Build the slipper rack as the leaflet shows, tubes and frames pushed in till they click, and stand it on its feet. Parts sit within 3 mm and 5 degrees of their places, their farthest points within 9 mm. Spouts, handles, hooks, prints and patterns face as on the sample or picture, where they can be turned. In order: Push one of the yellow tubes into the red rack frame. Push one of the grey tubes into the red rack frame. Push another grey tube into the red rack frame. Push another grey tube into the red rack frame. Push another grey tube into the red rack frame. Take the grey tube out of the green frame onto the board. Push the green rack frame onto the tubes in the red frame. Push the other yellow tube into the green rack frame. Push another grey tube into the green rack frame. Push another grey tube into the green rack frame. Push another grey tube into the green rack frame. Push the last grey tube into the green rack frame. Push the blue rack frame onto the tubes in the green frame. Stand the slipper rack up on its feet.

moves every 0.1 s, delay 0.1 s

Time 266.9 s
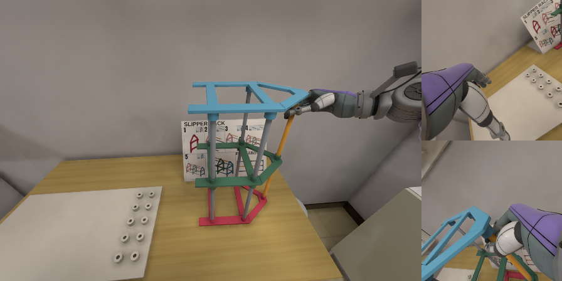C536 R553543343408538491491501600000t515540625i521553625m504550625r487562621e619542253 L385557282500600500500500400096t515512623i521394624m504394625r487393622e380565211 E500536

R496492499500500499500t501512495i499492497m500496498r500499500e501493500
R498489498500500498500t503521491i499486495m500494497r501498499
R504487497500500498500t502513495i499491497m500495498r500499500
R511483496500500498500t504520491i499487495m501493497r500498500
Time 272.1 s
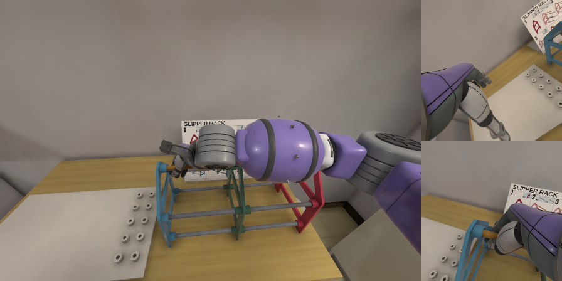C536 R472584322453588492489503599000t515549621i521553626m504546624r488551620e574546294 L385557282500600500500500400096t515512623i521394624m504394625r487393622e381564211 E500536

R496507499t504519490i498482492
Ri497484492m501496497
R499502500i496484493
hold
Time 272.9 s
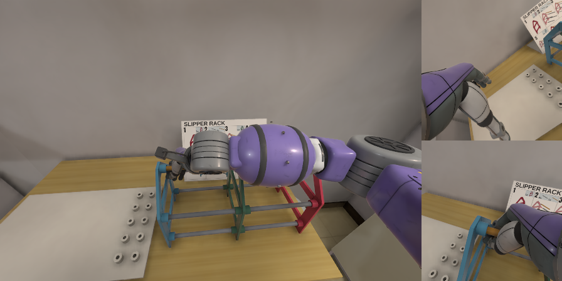C536 R470586322453588492489503599000t516550621i525550625m505547624r488551620e571548295 L385557282500600500500500400096t515512623i521394624m504394625r487393622e380564211 E500536

Rt500478503i500516501m499518502r500515501
Rt500474504i500512501r500512500
Rt499486501i499510500m500508500
hold
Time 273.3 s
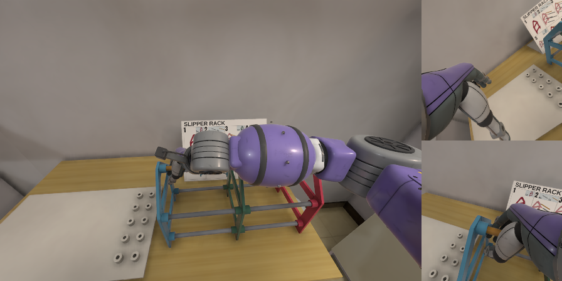C536 R470586322453588492489503599021t515529624i522566626m504565626r487567621e571548295 L385557282500600500500500400096t515512623i521394624m504394625r487393622e380564211 E500536

Rt500498500i499503499
hold
hold
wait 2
R502496500
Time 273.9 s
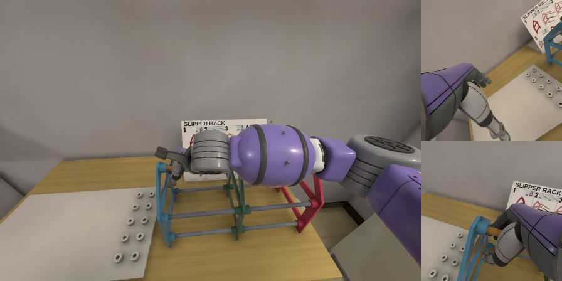C536 R471586322453588492489503599033t515523624i521571625m504571626r487571621e571548295 L385556282500600500500500400096t515512623i521394624m504394625r487393622e380564211 E500536

R505491501
R509483501
R512478502
R517471502e515479497
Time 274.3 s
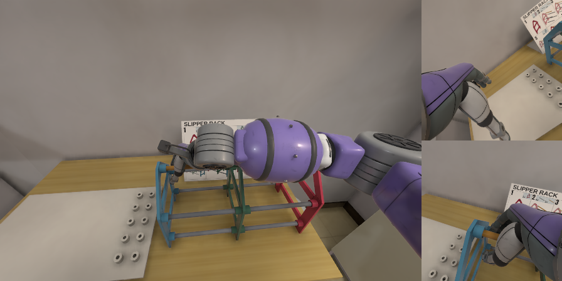C536 R474580322453588492489503599033t515523624i521571625m504571626r487571621e575544294 L385556282500600500500500400096t515512623i521394624m504394625r487393622e380564211 E500536

R522467500
R528464498
R532466495
R535468493
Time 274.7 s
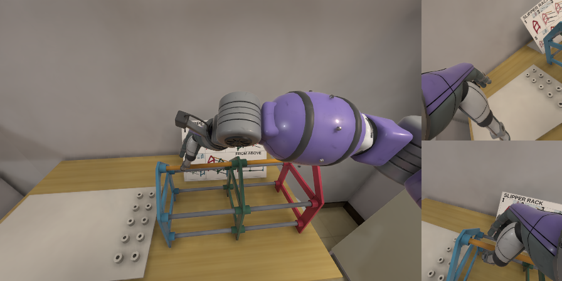C536 R483568322453588492489503599033t515523624i521571625m504571626r487571621e582537292 L385556282500600500500500400096t515512623i521394624m504394625r487393622e380564211 E500536

R536471491
R532476491
R525482492e521488484
R518487495
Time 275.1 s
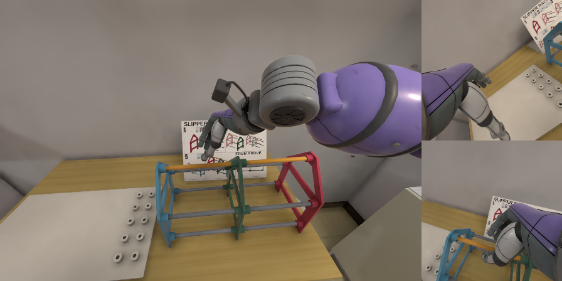C536 R498556318453588493489503599033t515523624i521571625m504571626r487571621e596530283 L385556282500600500500500400096t515512623i521394624m504394625r487393622e380564211 E500536

R511492497
R505496498
hold
hold
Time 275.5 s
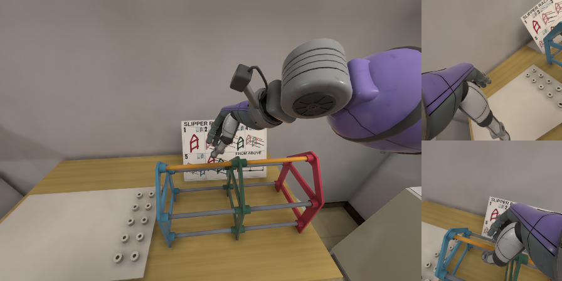C536 R501553317453588492489503599033t515523624i521571625m504571626r487571621e599529281 L385556282500600501500500400096t515512623i521394624m504394625r487393622e380564211 E500536

hold
hold
hold
hold
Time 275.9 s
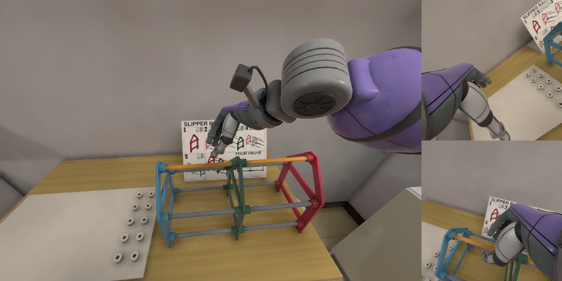C536 R501553317453588492489503599033t515523624i521571625m504571626r487571621e599529281 L385556282500600500500500400096t515512623i521394624m504394625r487393622e380564211 E500536

hold
hold
hold
hold
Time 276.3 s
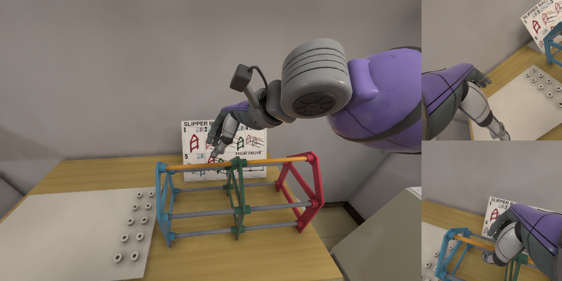C536 R501553317453588492489503599033t515523624i521571625m504571626r487571621e599529281 L385556282500600500500500400096t515512623i521394624m504394625r487393622e380564211 E500536

done
